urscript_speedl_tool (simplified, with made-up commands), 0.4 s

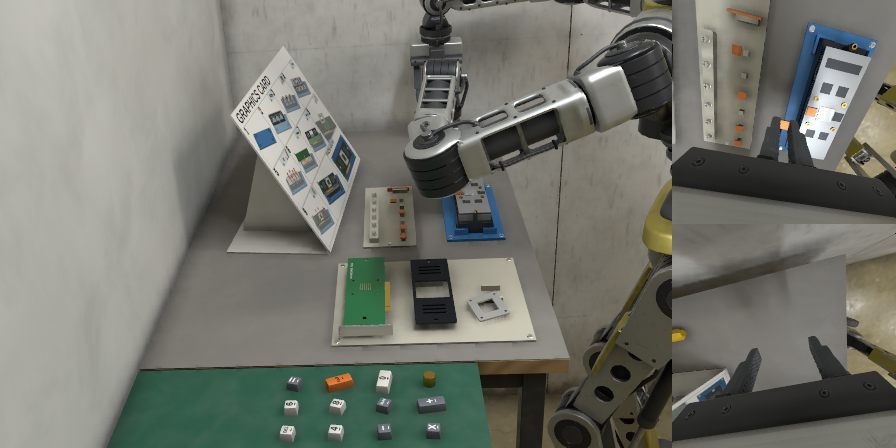R 184 602 1760, 0 100 0, 100 0 -4, 67. L 152 651 1385, -1 100 0, 100 1 -6, 12. Base. Camera 722, -3 46 89, 100 7 0

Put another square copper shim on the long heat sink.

right: speedl(in_tool([0.000, 0.000, 0.000, 0.00, 0.00, 0.00]), a=5)
right: rq_move(101)
left: speedl(in_tool([0.043, 0.153, -0.019, -0.01, 0.00, -0.01]), a=5)
left: rq_move(255)
set_base([0.000, 0.000, 0.000])
